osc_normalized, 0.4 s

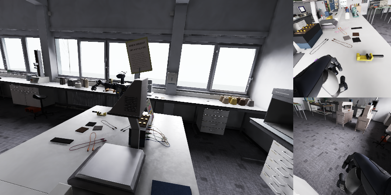R 462 -360 221, 30 37 -88, 64 -76 -10, 6, tips 17 32 107, 18 63 108, 6 43 74, -10 40 66, -21 39 60. L 460 364 221, 30 -37 -88, -64 -76 10, 7, tips 17 -31 106, 18 -63 108, 7 -44 74, -10 -40 66, -21 -39 60. Base. Camera 1685 1867 761, -77 -58 -25, -62 78 7

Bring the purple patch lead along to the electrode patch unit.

[0.000, 0.000, 0.000, 0.000, 0.000, 0.000, 0.86, 0.000, 0.000, 0.000, 0.000, 0.000, 0.000, 0.000, 0.000, 0.000, 0.000, 0.000, 0.000, 0.000, 0.000, 0.000, 0.000, 0.000, 0.000, 0.000, 0.000, 0.000, 0.84, 0.000, 0.000, 0.000, 0.000, 0.000, 0.000, 0.000, 0.000, 0.000, 0.000, 0.000, 0.000, 0.000, 0.000, 0.000, 0.533, 0.048, 0.304]
